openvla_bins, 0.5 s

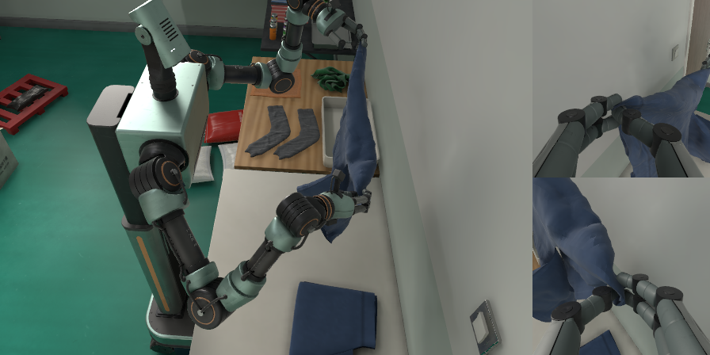R 234 47 990, 72 -12 68, 69 25 -68, 0, tips 0 -8 146, 12 3 147, -12 4 148. L 263 -371 1146, 68 70 -22, -73 65 -21, 0, tips 0 -2 144, 12 -7 149, -12 -8 142. Base. Camera 1336, 1 -67 -74

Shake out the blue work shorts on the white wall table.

182 132 129 130 133 132 0 128 128 128 128 128 128 128 128 128 182 133 129 127 123 124 0 128 128 128 128 128 128 128 128 128 128 128 128
